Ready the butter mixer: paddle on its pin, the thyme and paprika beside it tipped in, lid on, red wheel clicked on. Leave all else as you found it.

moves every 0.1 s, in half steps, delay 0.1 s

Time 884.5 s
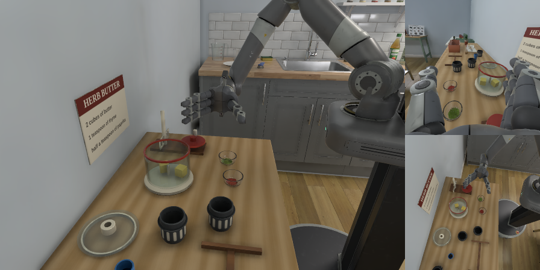C526 R509570434471507405404498529152t500408676i530590678m500590678r470590678e580481493

hold
B495500496
B482500487
B467501475
R507496500 B456501466
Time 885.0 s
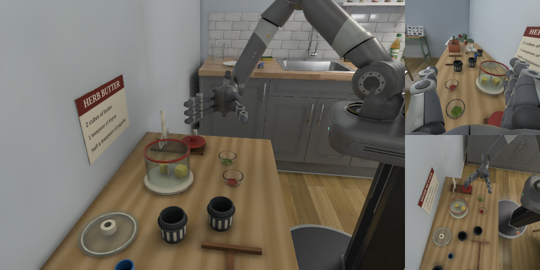C526 R513571435469507405405499531152t500408676i530590678m500590678r470590678e584481493

R503498502 B453501465
B457501469
B469501477
B486500489
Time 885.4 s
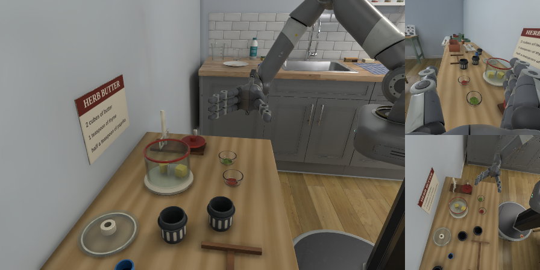C526 R532570440459507409409498541152t500408676i530590678m500590678r470590678e607481490

R496502499
hold
hold
hold
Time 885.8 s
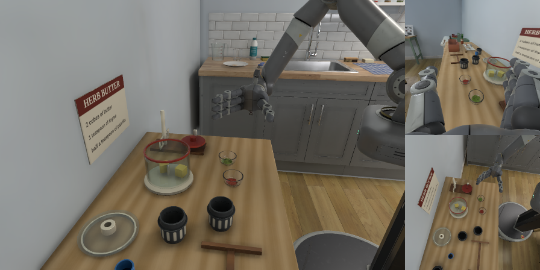C526 R533570440458507409409498542152t500408676i530590678m500590678r470590678e612481489

hold
hold
hold
hold
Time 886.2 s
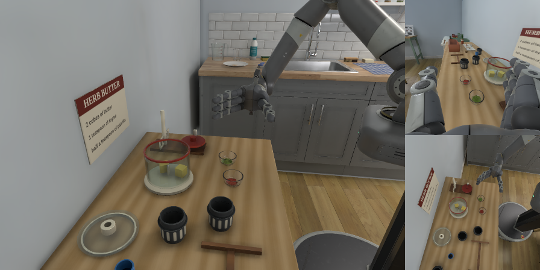C526 R533570440459507409409498541152t500408676i530590678m500590678r470590678e612481489

Ri500505498r500505498
Ri500516492r500516492
Ri500522488r500522488
Ri500522486r500522486
Ri500516489r500516489
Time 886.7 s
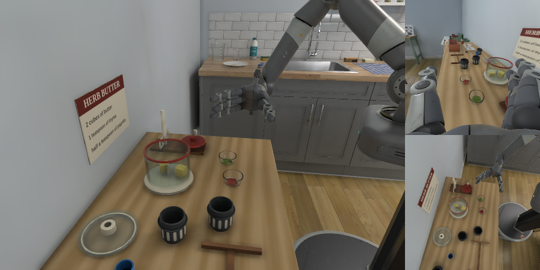C526 R533570440459507409409498541152t500408676i530604672m500590678r470604672e612481489

Ri500512491r500512491
Ri500508494r500508494
Ri500505496r500505496
Rt500503500m500497500
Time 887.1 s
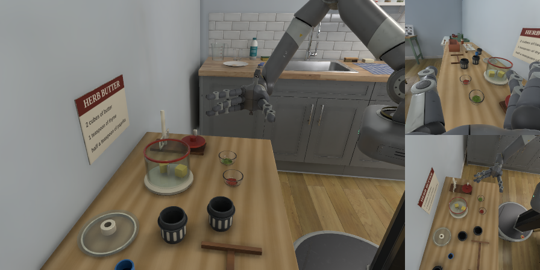C526 R533570440459507409409498541152t500407676i530622659m500590678r470622659e612481489

R492496504501502498500t500512500m500489500
R480492510504504495500m500489500
R460488518509508492500t500510499m500490499
R438482524514514488500t500508499m500490499
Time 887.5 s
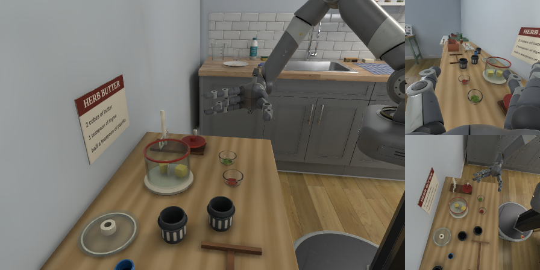C526 R531569441457509410410499543140t500417677i530624657m500580679r470624657e611480488

R422478525520520483500t500507500m500489500
R417478525525524476500t500507500m500488500
R416478523528528476500t500507500m500488500
R417478521528530476500t500507500m500488500
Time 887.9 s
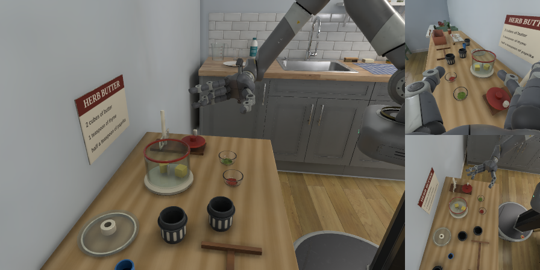C526 R515566447449527419416504554118t500426676i530624657m500567678r470624657e609472477

R420480521528532476500t500508500m500488500
R417482521529534477500t500508500m500488500
R416486520528536479500t500509500m500488500
R414490519527536480500t500509499m500488500
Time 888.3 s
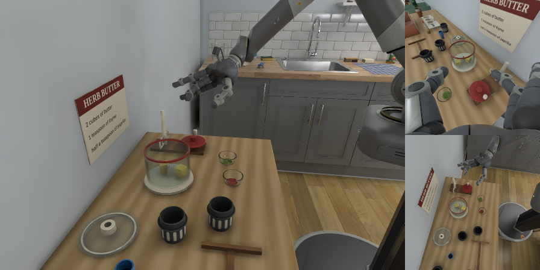C526 R497562452440552439431506573095t500434676i530624657m500552678r470624657e608465461

R410494521526534482500t500510499m500488500
R410500521525530483500t500510500m500488500
R423508517520524487500t500510500m500489500
R439514512515518493500t500512500m500495500
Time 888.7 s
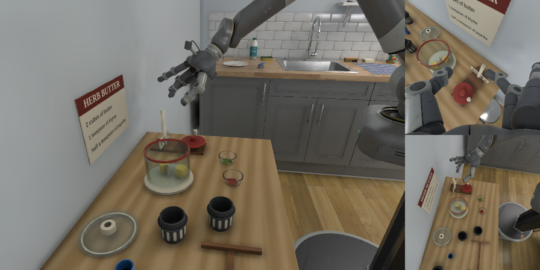C526 R477561457437569465451500587070t500444676i530624657m500538678r470624657e601466450

R465520507510510497500t500512500m500496500
R488520503t500512500
R498514503502502501500t500512500
Rt500503500m500494499
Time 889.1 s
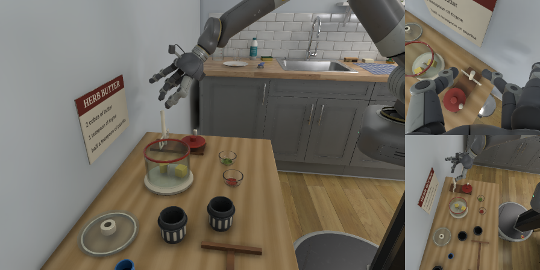C526 R469565459438574475458496591051t500457676i530624657m500531678r470624657e595469446

Rt500514496i500495504m500476492r500495504
Rt500505500i500500499m500501500r500500499
R502502501i500501499r500501499
hold
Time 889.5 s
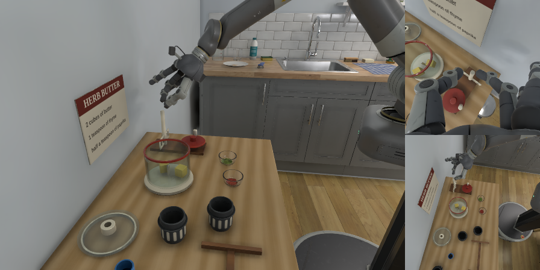C526 R468566459437574475458495591026t500468674i530621659m500517674r470621659e595470446

hold
hold
R498510499
R496522499
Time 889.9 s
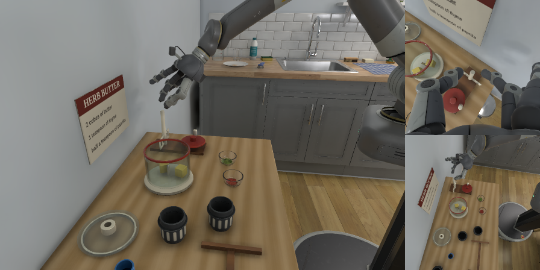C526 R469566459437574475459495591039t500467676i530624657m500530678r470624657e595470446

R493536500
R491544498
R492538497
R496526499
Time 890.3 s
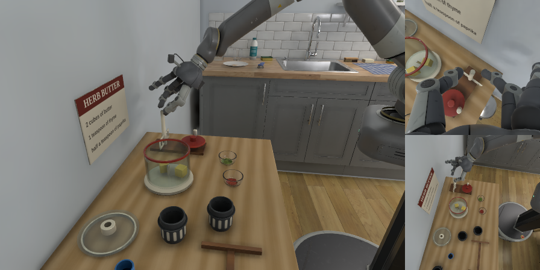C526 R467573459437574475458495591040t500467676i530624657m500530678r470624657e592473448

R497512500
hold
R500500500
hold
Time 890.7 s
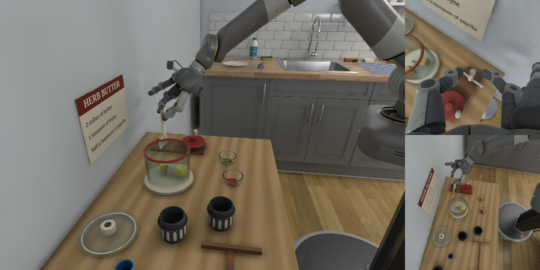C526 R466577459437574475458495591040t500467676i530624657m500530678r470624657e590475449

hold
Rt500504500m500496500
Rt500505500
Rt500505500m500496500
Rt500505500m500496500
Rt500505500m500496500
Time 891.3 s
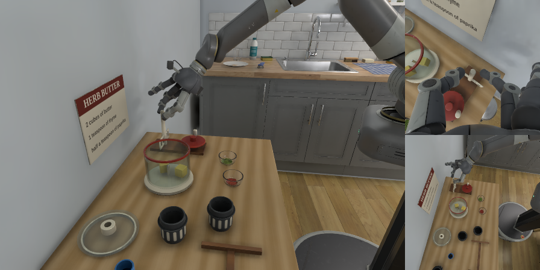C526 R466577459437574475459495591032t500471676i530624657m500527678r470624657e590474449

Rt500505500m500496500
Rt500505500m500496500
Rt500505500m500496500
Rt500505500m500496500
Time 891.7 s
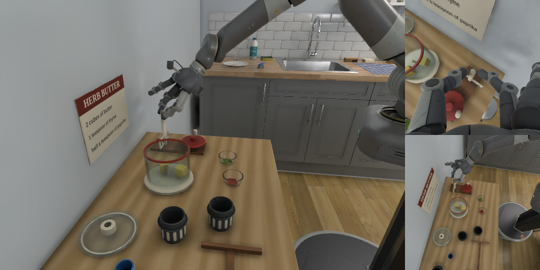C526 R466577459437574475459495591022t500477676i530624657m500522678r470624657e590474449

Rt500505500m500496500
Rt500505500m500496500
Rt500505500m500496500
Rt500501500m500499500
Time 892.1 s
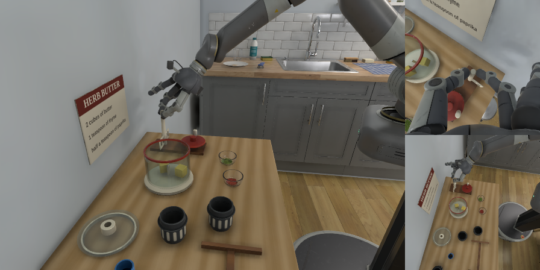C526 R466577459437574475459495591012t500482676i530624657m500518678r470624657e590474449

Rt500506497i500497503m500490496r500497503
Rt500512494i500493506m500480491r500493506
Rt500516493i500493506m500474488r500493506
R500498500i500492506r500492506
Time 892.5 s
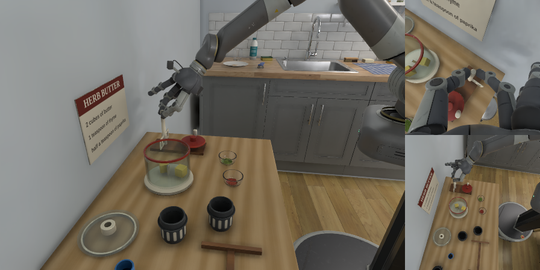C526 R466577459437574475459495591009t500484675i530622660m500516678r470622660e590474449

R500486500i500492506r500492506
R501470498t500515493i500492506r500492506
R503450490500504500500i500492505r500492505
R505436476500508500500i500492505r500492505
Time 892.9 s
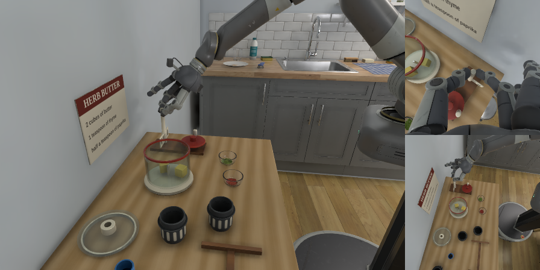C526 R466574458437574475458495591008t500485675i530612667m500516677r470612667e591473448

R508430452500514500500i500492505r500492505
R513430432501522498500i500492505r500492505
R514438421501524498500
R516450417500526500500
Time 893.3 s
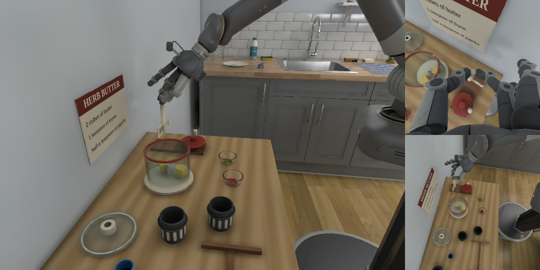C526 R468559449435574482469496595008t500485675i530602673m500516677r470602673e599465437

R515462422500526500500e539474437
R514468423500524500500e534482443
R513472425500522500500e530488440
R511478424500520500500e525494436
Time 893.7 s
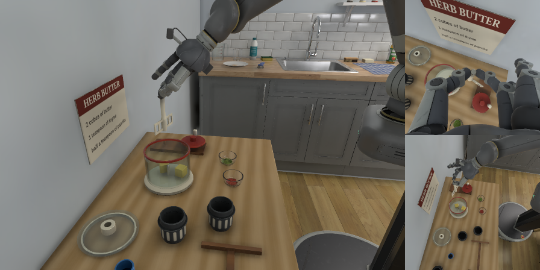C526 R472550432432573494487496599008t500485675i530599675m500516677r470599675e608459423

R513482422501520498500e523498435
R514488423501520498500e520502435
R514496421500518500500e518506436
R513508428500514500500e512510440
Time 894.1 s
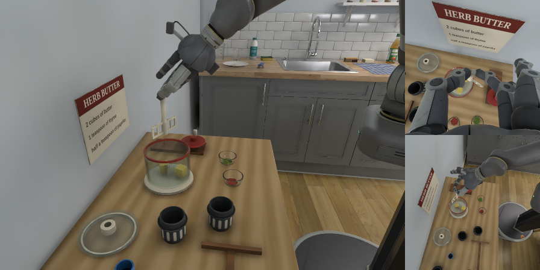C526 R475546416433574505502496600008t500485675i530599675m500516677r470599675e613458409

R508516456502510501500e505510456
R503518482e498508476
hold
R501504498
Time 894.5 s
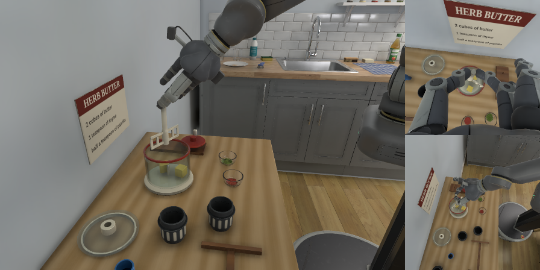C526 R476548405433573510510495599008t500485675i530599675m500516677r470599675e614460400

hold
hold
hold
R500514503500502500500
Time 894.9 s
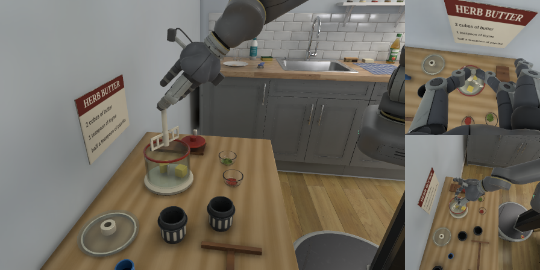C526 R476549405433573510509495599008t500485675i530599675m500516677r470599675e614460400

R502530501500504500500
R500552500500506500500
R500566500501508498500
R500558500501508498500
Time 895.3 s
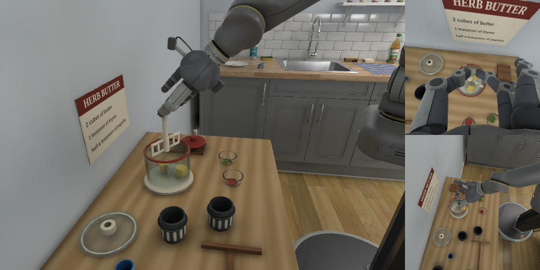C526 R477555405433573512512495599008t500485675i530599675m500516677r470599675e612462397

R500538500500506500500
R502518501
hold
hold
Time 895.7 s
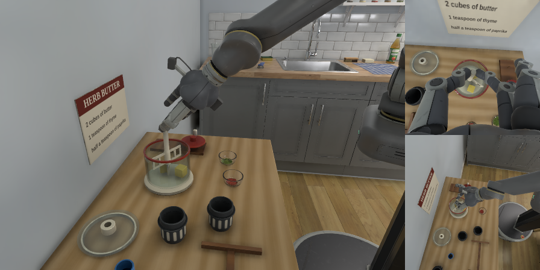C526 R477565405434574515517495598008t500485675i530599675m500516677r470599675e609466392

hold
R502500501502500501500
R500504503
R502508501
R502512501
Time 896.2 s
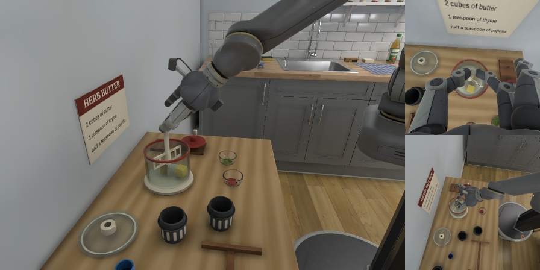C526 R477565406434573515516494598008t500485675i530599675m500516677r470599675e609467391

R500516500
R500520500
R500526500
R502532501
